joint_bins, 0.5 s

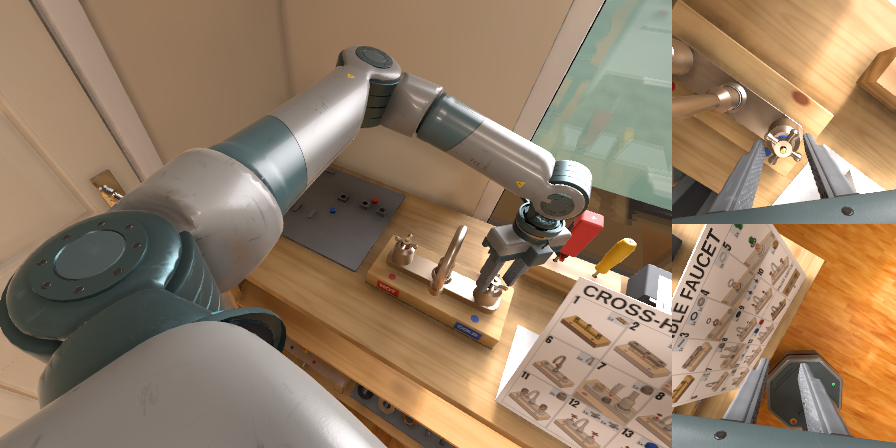R joints 104 58 -95 130 -80 91 -54, 463 -277 307, 0 0 -100, -82 -58 -1, 40. L joints 89 25 -105 99 -94 75 -46, 593 85 130, 0 0 -100, 86 -51 0, 52. Torso joints 762. Base. Head 47 48. Camera 109 57 705, 45 49 -75, 73 -68 0

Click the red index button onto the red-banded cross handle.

128 128 128 128 128 128 128 79 138 135 134 127 139 136 112 104 128 128 128 128 128 128
